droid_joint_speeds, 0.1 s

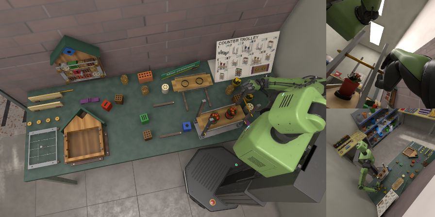R joints -43 56 86 90 43, 234 -293 260, 42 86 -27, 17 22 96, 8, tips 18 30 106, 18 64 108, 6 43 73, -9 40 66. Torso joints 802. Base. Camera 235 401 1381, 24 -30 -92, -79 -61 -1

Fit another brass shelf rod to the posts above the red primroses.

[0.04, -0.01, -0.01, 0.02, 0.09, 0.92, 0.000, 0.000, 0.000, 0.000, 0.000, 0.000, 0.000, 0.000, 0.000, 0.000, 0.000, 0.000, 0.000, 0.000, 0.000, 0.00]
